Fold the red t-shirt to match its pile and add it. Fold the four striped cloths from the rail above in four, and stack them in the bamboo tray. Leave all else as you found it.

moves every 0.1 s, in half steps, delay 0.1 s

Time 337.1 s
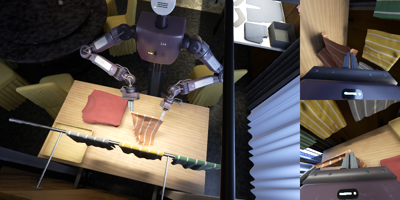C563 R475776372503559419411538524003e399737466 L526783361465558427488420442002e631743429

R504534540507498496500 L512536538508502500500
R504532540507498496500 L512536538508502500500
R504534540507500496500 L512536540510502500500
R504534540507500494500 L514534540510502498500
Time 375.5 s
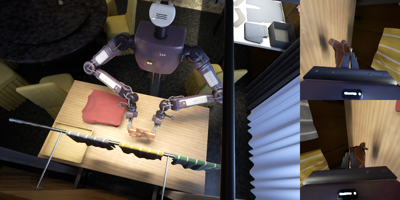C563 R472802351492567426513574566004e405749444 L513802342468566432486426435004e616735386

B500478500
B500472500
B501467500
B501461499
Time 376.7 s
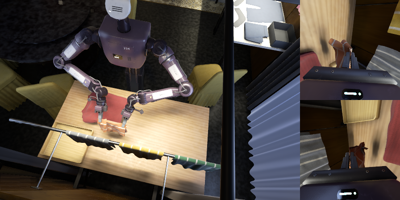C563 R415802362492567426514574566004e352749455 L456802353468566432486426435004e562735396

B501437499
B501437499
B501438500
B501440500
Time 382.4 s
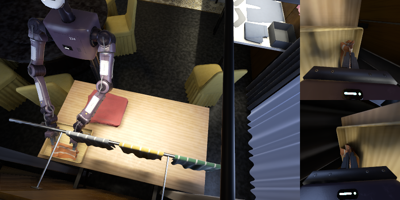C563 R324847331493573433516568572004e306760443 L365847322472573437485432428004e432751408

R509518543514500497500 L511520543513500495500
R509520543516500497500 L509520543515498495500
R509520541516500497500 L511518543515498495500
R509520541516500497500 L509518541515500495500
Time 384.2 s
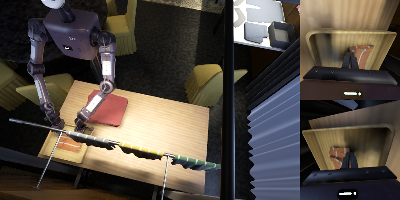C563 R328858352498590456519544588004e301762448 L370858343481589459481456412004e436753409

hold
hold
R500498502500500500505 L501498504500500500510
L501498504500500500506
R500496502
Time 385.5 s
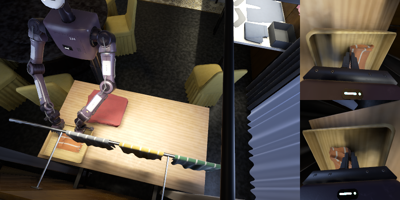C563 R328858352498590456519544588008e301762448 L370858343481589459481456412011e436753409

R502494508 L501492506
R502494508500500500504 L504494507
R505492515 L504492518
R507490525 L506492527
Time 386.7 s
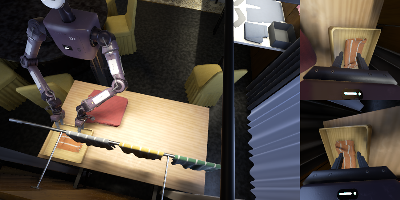C563 R331839365495582443517557580043e285762463 L372839356478582446483443420042e457749409

R503454514486500503500 L502452512486500503500
L500486502
R499500496
hold
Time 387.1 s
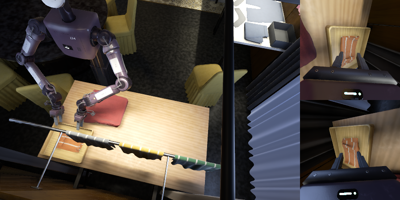C563 R332831367494577436516564575043e279759467 L373831358477576440484436425042e463745409

R500498502
hold
R501496506
L501498504
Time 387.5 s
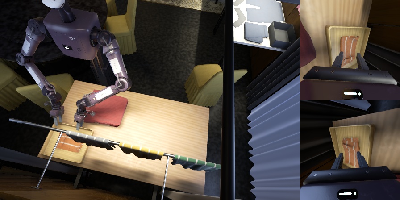C563 R332831367494577436516564575043e279758467 L373831358477576440484436425042e463745409

hold
hold
hold
hold
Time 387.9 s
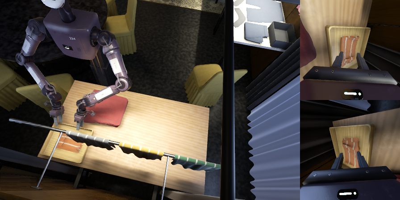C563 R332831367494577436516564575043e279758467 L373831358477576440484436425042e463745409

B499503500
B498511500
B496521500
B494532501
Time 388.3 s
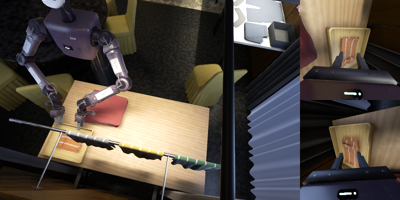C563 R334831367494577436516564575043e281758467 L375831358477577440484436425042e465745409

B493541501
B492548501
B490553501
B489557501
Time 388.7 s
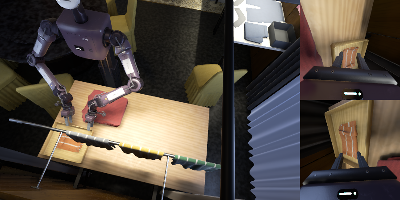C563 R355831366494577436516564575043e299759466 L396831357477576440484436425042e483745409

B489558500
B489558501
B490556501
B491552501
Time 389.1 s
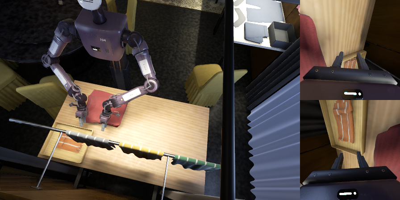C563 R382831366494577436515564575043e325758465 L423831357477576440485436425042e509745408

B492546501
B493538501
B494529500
B496520500
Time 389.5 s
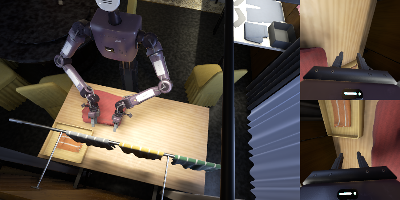C563 R402831365494577436515564575043e346758464 L444831356477576440485436425042e531745408

B498509500
hold
hold
hold
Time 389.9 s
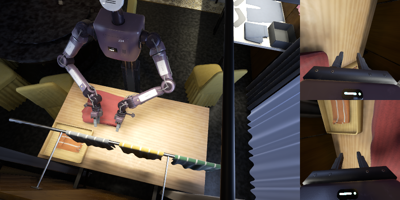C563 R405831365494577436515564575043e352758464 L447831356477576440485436425042e536745408

hold
hold
R503468495492500502500 L507468494492500502500
R500438488484500503500 L507438486484500503500
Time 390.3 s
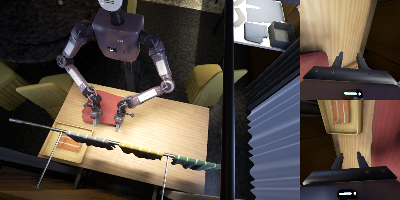C563 R405830365494576436515565575043e352758464 L447830356477576439485435425042e536745408

R499428486482500504500 L509426482482500504500
R501428485482500504500 L509430484482502504500
R501428485480500504500 L509430482480502504500
R501428485480500504500 L509430482480500504503
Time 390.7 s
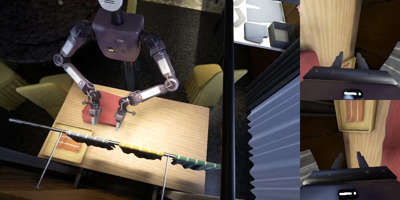C563 R405814361492567426513575565043e348755464 L449814352475566430486426435042e542739407

R501430485482500504500 L509428484482500504500e514466491
R501428485482500504503 L509428484483500506500
R497426484478500504500 L505426483484500503500
R494424483476500505500 L500424482488500500500
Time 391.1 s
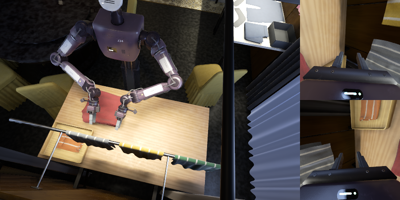C563 R405798357491555417511583554043e345750462 L450798348473556421489417445045e546732406

R494420481476500505500 L498420480490498502500
R494422481476502505500 L498420480490498502500
R494422481476502505500 L500422480490500502500
R494420481476500505500 L498422480490500502500e505482497
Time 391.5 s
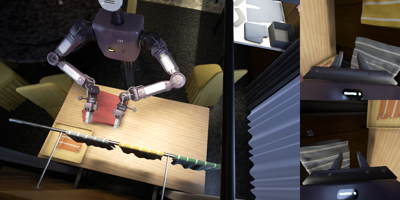C563 R404781353488539409508592538046e343745458 L450781343473549417490413452045e550728406

R494420481476500505500e499480476 L498420480490498502500e503482495
R492422481477502507500 L498420480490498502500
R494426479479502506500 L497420476492500502500
R495430476482500504500 L494418473492500502500
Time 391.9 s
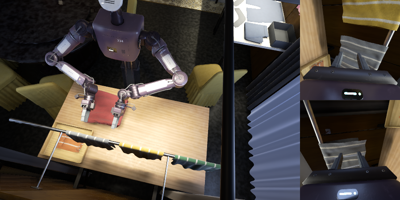C563 R402764348487522403504598522046e342741454 L449763338473542414492409458045e551724406

R495432475482500504500 L494418471494500501500
R495432475482500504500 L492416471494500501500
R495434476484500501500 L492418473494500501500
R494436473486500503500e502482481 L494422469e474488481
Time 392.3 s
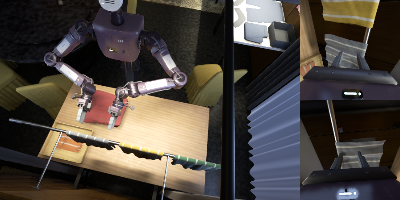C563 R401748341486509401502600509046e343739451 L448745331472538412492408463045e549724405

R492450459490500502500 L491444457508500498500
R489464445 L489472445522500496500
R486482444 L487502446527500494500
R487496447 L488518451523500493500
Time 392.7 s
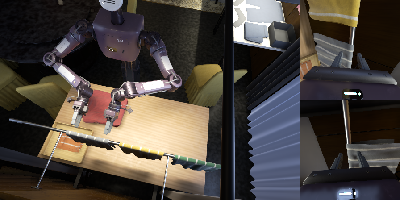C563 R399739331486503401501600503046e344736447 L446735320473547416491412454045e540723399

R490502451 L492524459513500495500
R494500458 L495522466
R498498480 L498512482
R502496498
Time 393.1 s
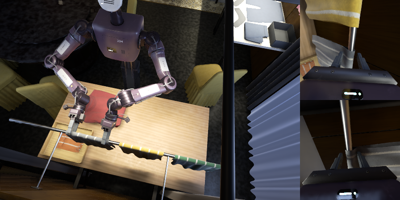C563 R396739320486503401501600503046e347736443 L444741310474555420489416446045e532723396

hold
hold
hold
hold
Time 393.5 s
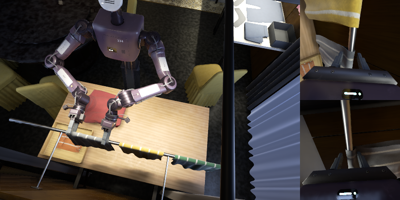C563 R396739320486503401501600503046e347736443 L444741310474554420488416447045e531723395

R500500502 L500500502
R500500500 L498500502
hold
hold
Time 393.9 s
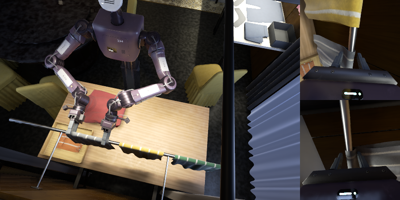C563 R396739319486503401501600503046e347736443 L443741310474554420489416447045e531723395

hold
R501498504
hold
hold
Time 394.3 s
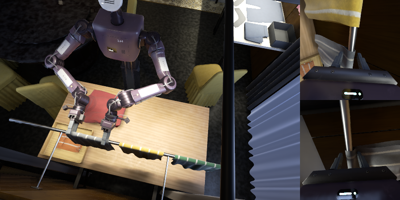C563 R396739319486503401501600503046e347736443 L443741310474554420489416447045e531723395

hold
hold
hold
hold
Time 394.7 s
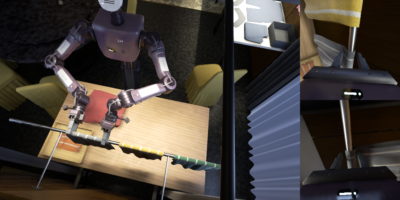C563 R396739319486503401501600503046e347736443 L443741310474554420489416447045e531723395

R501498504500500500497 L501498504500500500497
hold
hold
L500498502
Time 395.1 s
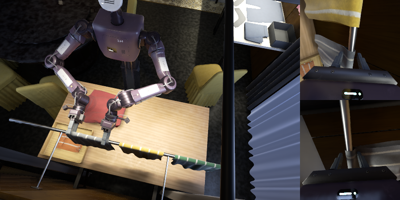C563 R396739319486503401501600503046e347736443 L443741310474554420489416447045e531723395

L500498502500500500497
hold
L501498504500500500497
hold
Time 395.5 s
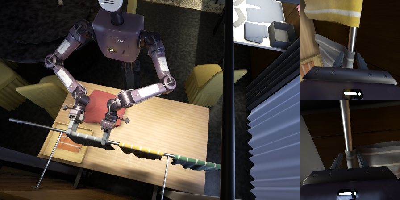C563 R396739319486503401501600503046e347736443 L443741310474555420488416446036e531723395

R500498502500500500497 L501498504498500500497
hold
R501498504500500500497 L503498504500500500497
hold
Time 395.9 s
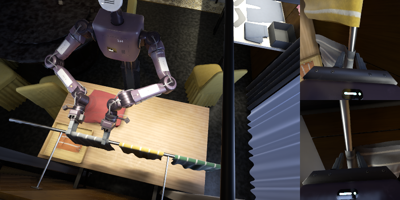C563 R396739319486504401501600503037e347736443 L443741310474554420489416447030e531723396

R501498504500500500497 L500498502500500500497
hold
R500498502500500500497 L501498504500500500497
hold
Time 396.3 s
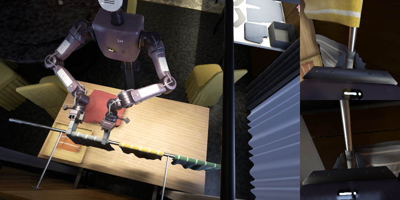C563 R396739319486504401501600504031e347736443 L443741310474554420489416447024e531723395

R503498504498500500497 L501498504500500500497
hold
R500498502500500502497 L501500504500500500497
hold
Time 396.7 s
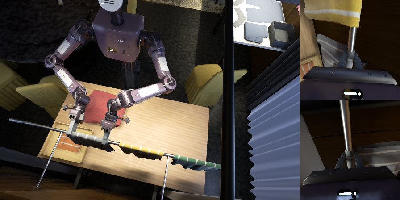C563 R396740319486503401501600503025e347736443 L443741310474554420489416447020e531723395

R501498504500500500497
R501498504
R500498502500500500497
hold
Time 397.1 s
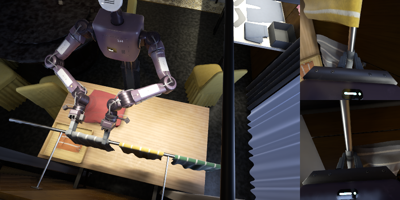C563 R396739319486504401500600504021e347736443 L443741310474554420489416447020e531723395

hold
R501498506 L502498508
R502498510 L502496512
R502498512 L503494514
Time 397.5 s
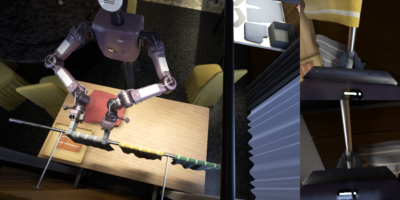C563 R396739320486504401500600504021e347736443 L443741310474554420489416447020e531723395

R503498516 L503492516
R503498516 L503492516
R503498516 L503492516
R503498514 L501494514
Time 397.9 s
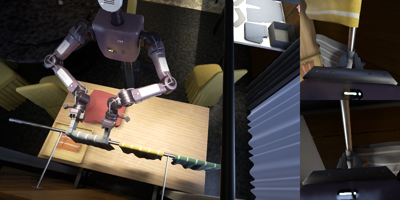C563 R396739321486504401500600504021e346736444 L444740311474554420489416447021e532723396

R504498511 L500494512
hold
hold
R501498504500500500497
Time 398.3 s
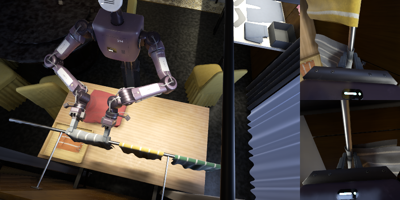C563 R397739323486504401500600504020e346736444 L444739313474554420489416447020e532723396

L501500504500500500497
hold
hold
hold
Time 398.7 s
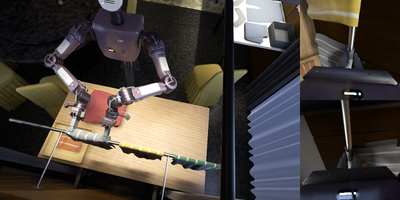C563 R397739323486504401500600504019e346736444 L444739313474554420489416447019e532723396

R500498500500500500497
L500502500502500500497
hold
R497498496498500500497 L502504498500500500497
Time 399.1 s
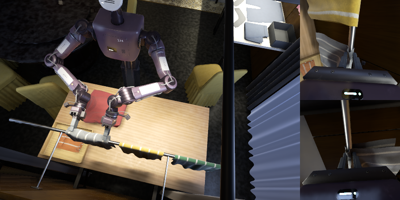C563 R397739324486504401500600504017e346736444 L444738314474554420489416447016e532723396

hold
R497498495500500500497 L501504496502500500497
hold
R498498492500500500497 L499506494502500500497
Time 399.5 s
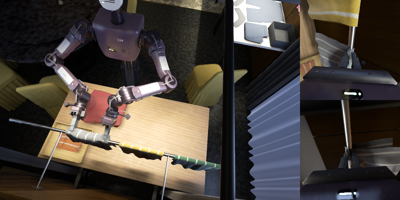C563 R397739324487504401500600504013e346736444 L444738314474554420489416447013e532723396

hold
R496498491498500500497 L500506492500500500497
hold
R496500489500500500497 L500508492
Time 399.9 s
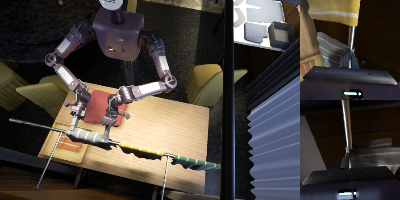C563 R397739325487503401500600503005e346736444 L444738314474554420488416447005e532723396

hold
hold
hold
hold
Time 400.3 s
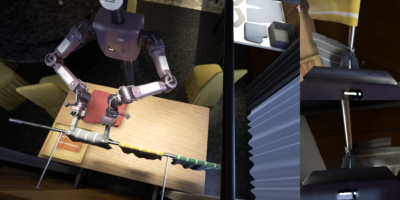C563 R397739325487504401500600504003e346736444 L444738314474554420488416448005e532723396

R496498489500502500507
hold
hold
hold
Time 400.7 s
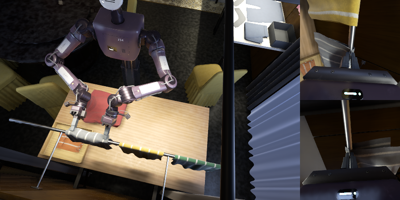C563 R397739325486504401500600504003e346737444 L444738314474554420488416448005e532723396

hold
hold
hold
hold
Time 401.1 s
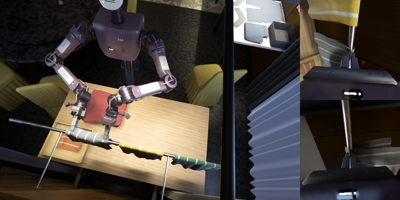C563 R397739325486504401500600504003e346737444 L444738314474554420488416448005e532723396

hold
hold
hold
hold
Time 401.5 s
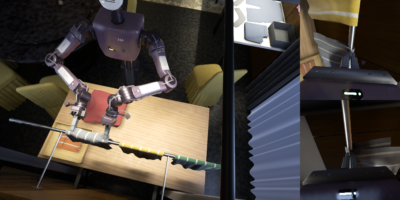C563 R397739325486504401500600504003e346737444 L444738314474554420488416448005e532723396

hold
hold
R496498491498500500490
R496498493e497492496 L501506494
R497498495 L501506496
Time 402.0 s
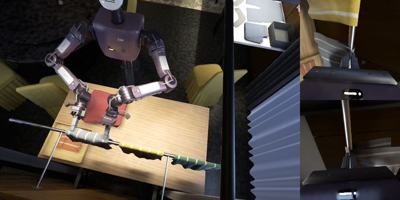C563 R397739325486504401500600504003e346737444 L444738314474554420488416447005e532723396

R497498496 L502504498
R498498498 L502502500
R498498500500500500500
L502502502
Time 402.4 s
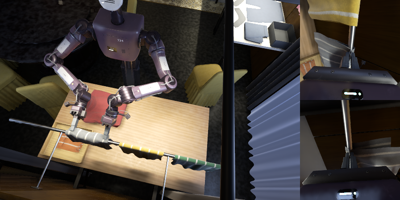C563 R397739325486503401500600503003e346736444 L444738314474554420488416447005e532723396

R498498502 L503500504
R499498506 L503498505
R502498508 L504498507
hold
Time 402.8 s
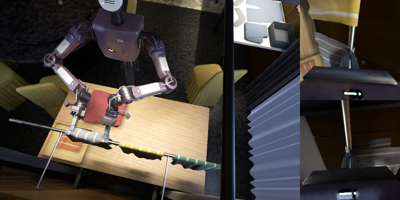C563 R397739325486504401500600504003e345735444 L444738315474554420488416447005e532723396

hold
hold
hold
L500498502
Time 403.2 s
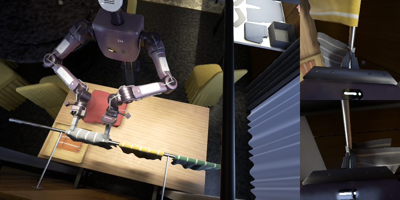C563 R397739326486504401500600504003e345735445 L444738315474554420488416447004e533723396

hold
R501498504
L501496504
hold
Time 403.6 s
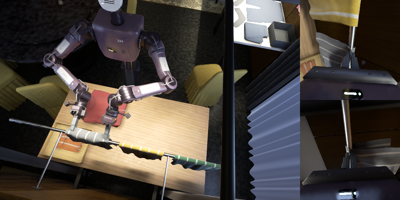C563 R397739326486503401500600503003e345735445 L444738315474554420488416447004e533723396

L500498502500500500495
hold
hold
hold
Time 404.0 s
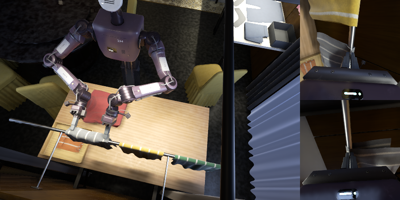C563 R397739326486503401500600503003e345735445 L444737315474554420488416447004e532723396

L503500504
R502498502
hold
hold
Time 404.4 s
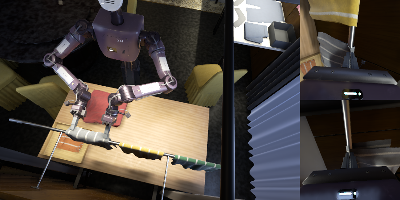C563 R397739326486503401500600503003e345735445 L444737316474554420488416447003e533723396

hold
hold
R503484514502500500500 L505490513494498501500
R506468527 L508478527486500503500
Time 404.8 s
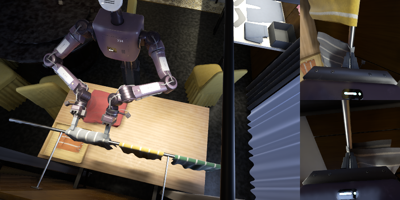C563 R397739326486504401500600504003e345735445 L445737316474553419489416448003e533723396

R507462533504500499500 L509470533483500506500
R507460535504500499500 L508466537483500506500
R508452537502500500500 L508456541482500504500
R508446539502500500500 L508446541480500504500
